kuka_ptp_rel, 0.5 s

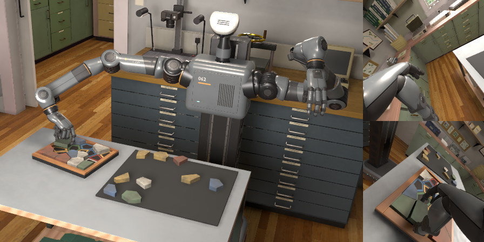R joints 51 94 -94 50 -22 83 45, 424 -606 44, 4 -6 -100, 13 99 -6, 36, tips 17 10 123, 27 80 125, 6 45 63, -14 43 56. L joints -14 84 64 134 91 -108 48, 371 401 384, 0 0 -100, -96 -29 0, 96, tips 17 13 122, 29 -106 123, 6 -107 125, -18 -107 121. Torso joints 603. Base. Camera 1947 373 990, -87 -25 -42, -30 95 6

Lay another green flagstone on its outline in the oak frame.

R: PTP_REL {A1 -0.20, A2 -0.70, A3 -1.61, A4 -0.65, A5 1.34, A6 -0.53, A7 -1.26}
R: GRIP(20.6)
L: PTP_REL {A1 -0.34, A2 -0.66, A3 -0.24, A4 0.73, A5 -0.49, A6 0.27, A7 0.05}
SET_torso({t1 4.8})
